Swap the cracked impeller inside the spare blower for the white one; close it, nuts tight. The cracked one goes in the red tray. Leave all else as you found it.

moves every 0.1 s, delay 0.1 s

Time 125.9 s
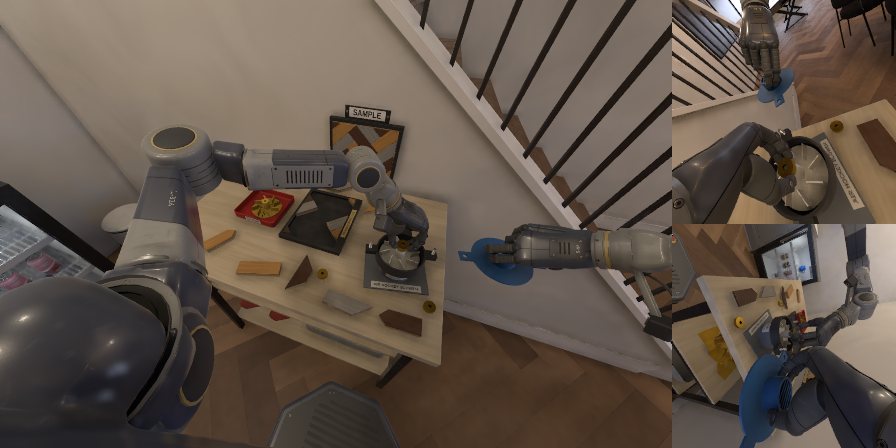C547 R592600318507582557401500512045t515515624i523575625m506575626r490543556l478542551e626579217 L541610332500600500400500507021t514472624i524436625m505435625r490457556l478458551e437550329 E520547

L498500498500546500500
L498500498501551501500e540517505
L498500499501554501500
L498499499500552500500e555501500
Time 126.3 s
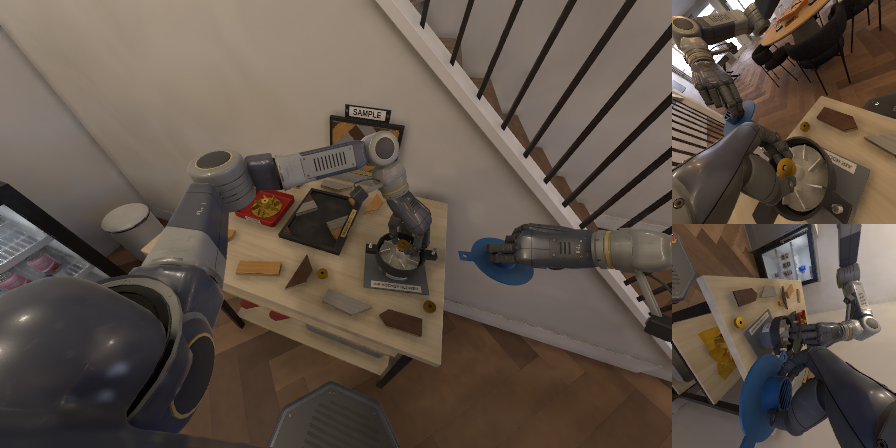C547 R592600318507582557401500512045t515515624i523575625m506575626r490543556l478542551e626579217 L540609332500600500436500577021t514472624i524437625m505435625r490457556l478458551e454562331 E520547

L498500499500547500500t502489498m501508497
L498499499501531501500t501495499i500502500m500503499
L499498499501511501500t500499500i500499500m500499500
L499498500501488501500t499500499i500497500m499497500
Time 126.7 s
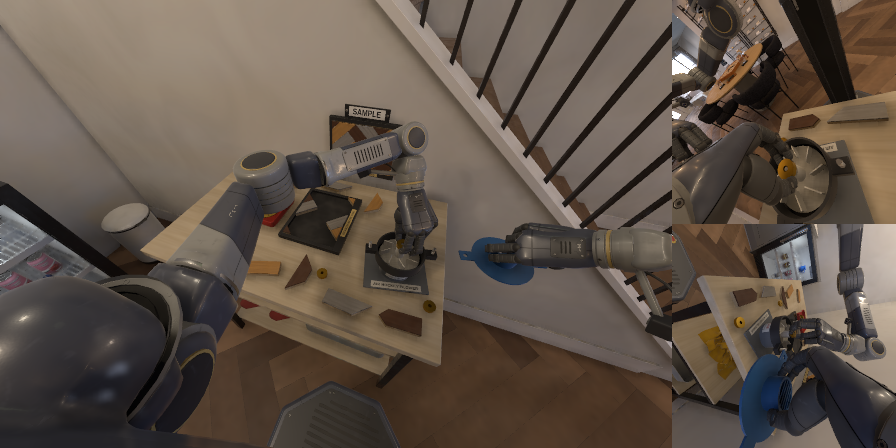C547 R592600318507582557401500512045t515515624i523575625m506575626r490543556l478542551e626579217 L540609332501600499477501597023t515474625i524437625m505436625r490457556l478458551e468562330 E520547

L499499500501469500500t499501499i500496500m500496500e471501505
L499500500501456500500t500501499i500496500m500496500
L499500500500449500500e450496501
L499499500500446499500t500501500i500498500r500501502l500501501
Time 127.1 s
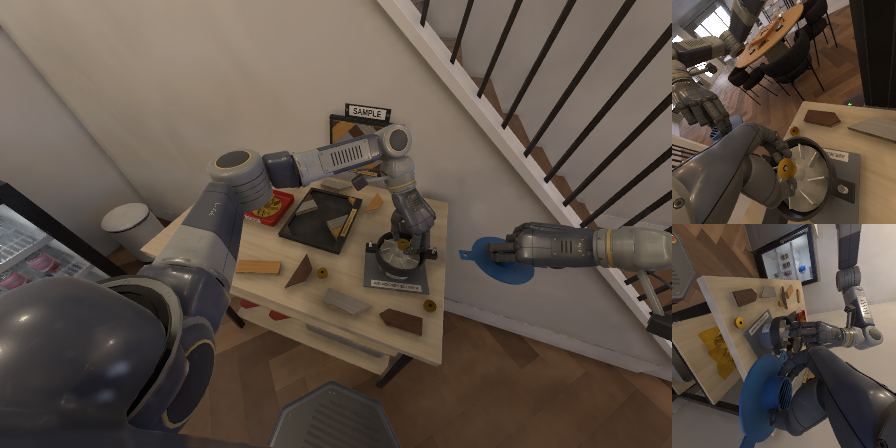C547 R592599318507582557401500512045t515515624i523575625m506575626r490543556l478542551e626579217 L541609332500600500426500568029t514476624i524432625m505431625r490457556l478458551e451561331 E520547

L499499500500446499500e459477495
L499499499500452499500t501500500i500499500m501500500r500500503l500500503e472462493
L499499499500460499500t501500500i500499500r500501504l500501504
L499500499500465500500
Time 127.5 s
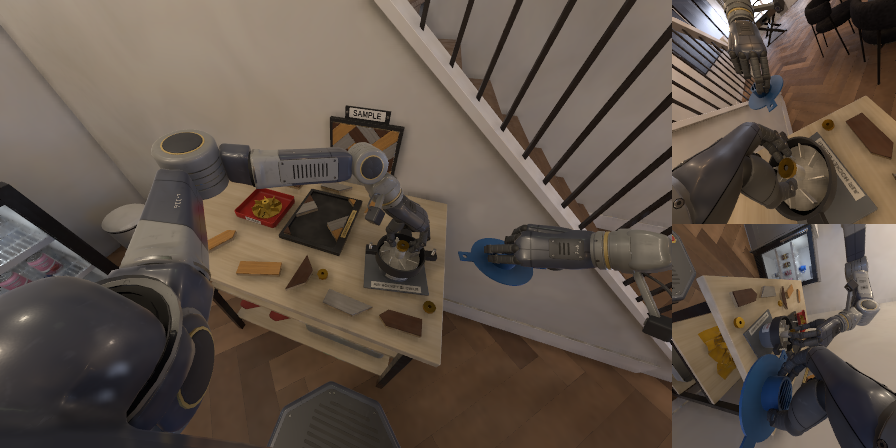C547 R592600318507582557401500512045t515515624i523575625m506575626r490543556l478542551e626580217 L541609333500600500400500503030t514476624i524431625m506431625r490458560l478459554e438548329 E520547

L499499500500466500500t500500501l501503504
L499500499500467500500t500500501r500500502l501501503e510471494
L499499499500467500500r500500502l501501503e512491499
L499499499500466500500m500499500r500500502e513509505
